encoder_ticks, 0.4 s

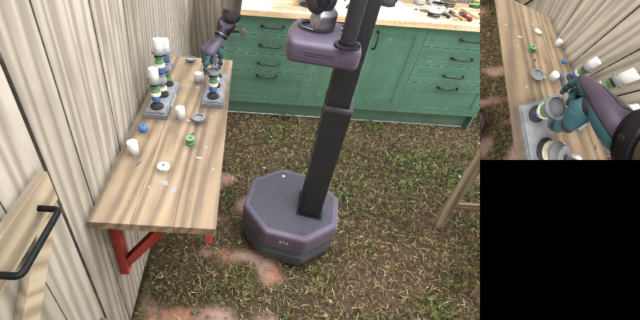R joints -12 57 -27 114 -79 -54 26, 461 36 972, 1 0 -100, 50 86 0, 43, tips 15 7 124, 15 87 125, 7 43 74, -10 40 66, -21 39 60. Torso joints 890. Base. Camera 33 1362 1625, 16 -75 -64, -97 -25 6
1908,2696,1745,3343,1153,1430,2339,43,15,7,124,15,87,125,7,43,74,-10,40,66,-21,39,60,890,0,0,2048

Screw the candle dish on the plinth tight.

1881,2778,1707,3099,691,1218,2189,44,15,6,124,15,87,125,7,43,74,-10,40,65,-21,39,59,890,0,0,2048
